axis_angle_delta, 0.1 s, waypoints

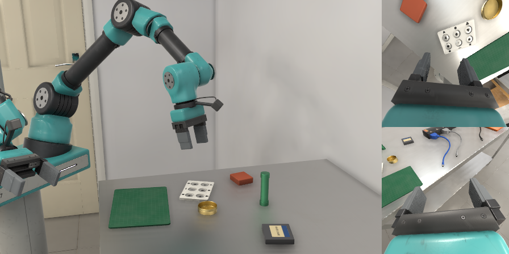R 572 -313 990, 94 3 -35, 10 -98 18, 94. L 710 125 981, 26 -3 -97, -12 -99 0, 60. Camera 1354 -868 1375, -53 80 -28, 84 55 -2

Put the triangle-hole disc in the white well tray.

right position: 0.0 0.0 0.0
left position: -0.7 0.1 0.8; rotation: -0.18 0.98 0.08 0.2
